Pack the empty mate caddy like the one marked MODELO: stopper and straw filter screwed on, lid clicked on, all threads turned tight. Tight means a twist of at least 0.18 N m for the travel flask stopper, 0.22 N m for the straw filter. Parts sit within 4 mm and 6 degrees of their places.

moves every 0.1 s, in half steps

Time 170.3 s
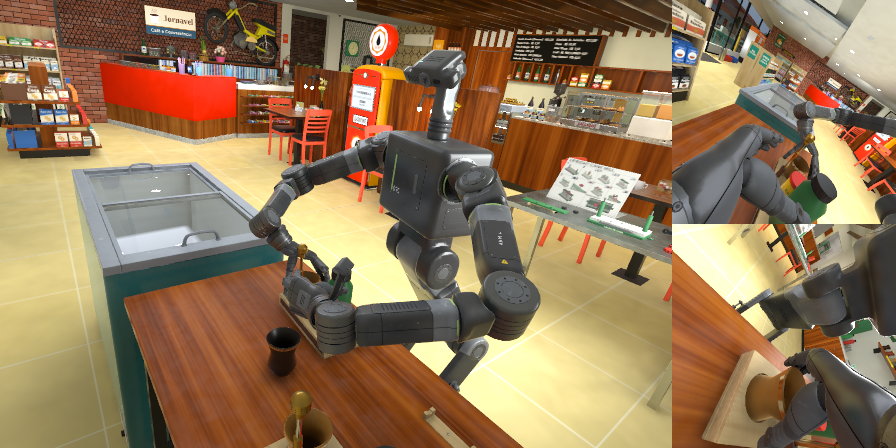C522 R493650505520591463593494536096t515488623i521606624m504606625r488607622l472605602e476594584 L503611443530533589594504466096t515512623i521395624m504394625r487393622l473399604e586588400

R490450522
R494440533500502500500
R507448556500506500500
R520464577500508500500
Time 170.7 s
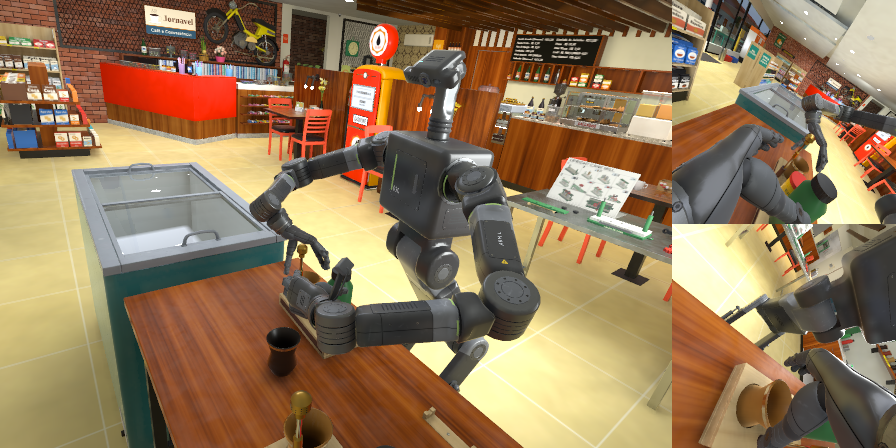C522 R492640512519591463594495534096t515488623i521606624m504606625r488607622l472605602e475590593 L503611442530533589594504466096t515512623i521395624m504394625r487393622l473399604e586588400

R533482590500510500500e519480599
R540494592500512500500e528480602
R539498582499512498500e533484590
R531498566499510498500e531488572
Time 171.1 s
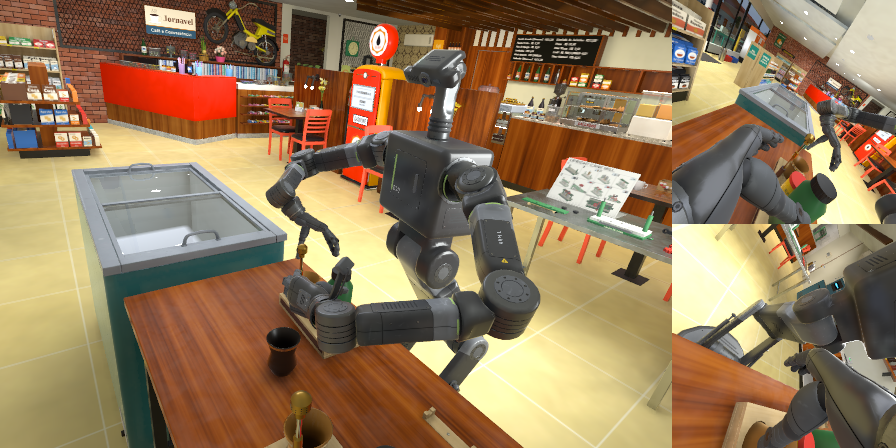C522 R499637528515591462596495527096t515488623i521606624m504606625r488607622l472605602e480586614 L503611443530534589594504466096t515512623i521395624m504394625r487393622l473399604e586587400

R521500548e522488550
R514500531500504500500
hold
R503498503
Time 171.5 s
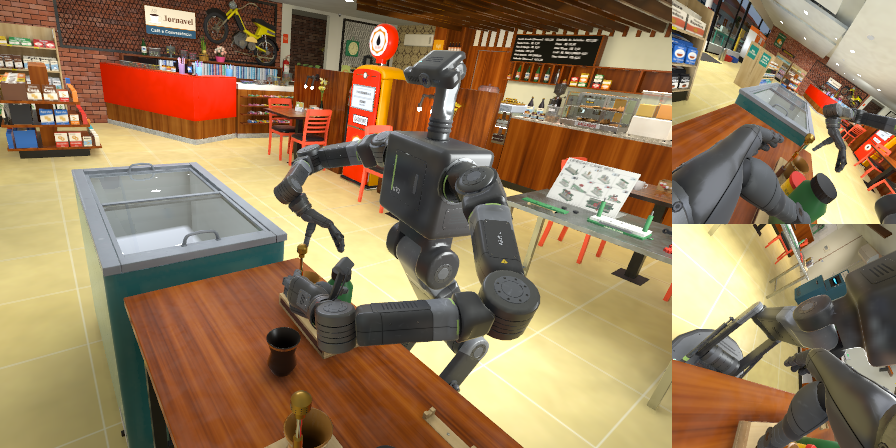C522 R503637537514591460597495522096t515488623i521606624m504606625r488607622l472605602e484584622 L503611443530533589594504466096t515512623i521395624m504394625r487393622l473399604e586588400

hold
hold
hold
hold
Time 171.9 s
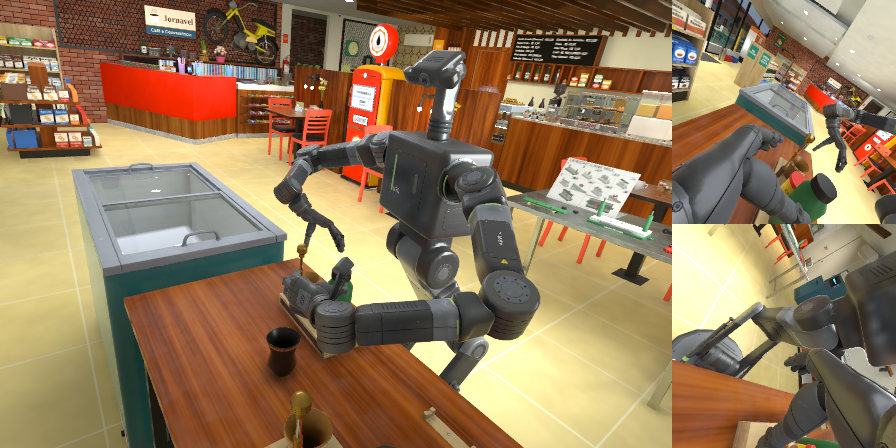C522 R503637537514591461597495522096t515488623i521606624m504606625r488607622l472605602e484584622 L503611443530533589594504466096t515512623i521395624m504394625r487393622l473399604e586588400

hold
hold
hold
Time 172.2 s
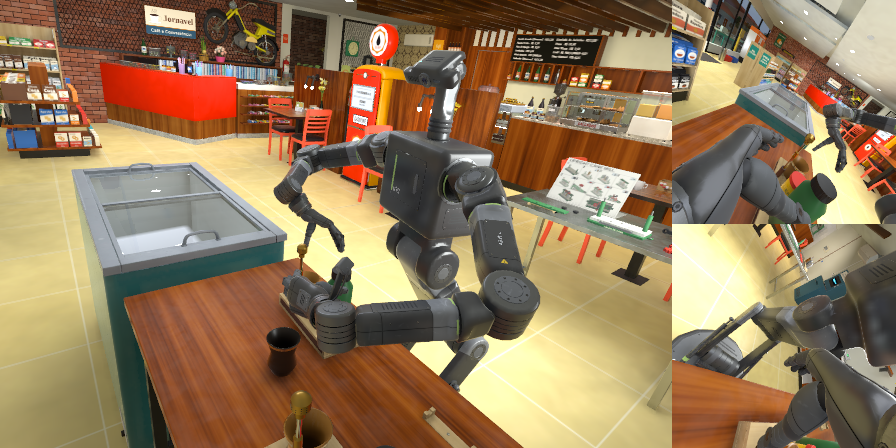C522 R503637537514591461597495522096t515488623i521606624m504606625r488607622l472605602e484584622 L503611443530534589594504466096t515512623i521395624m504394625r487393622l473399604e586588400

hold
hold
hold
hold
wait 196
done
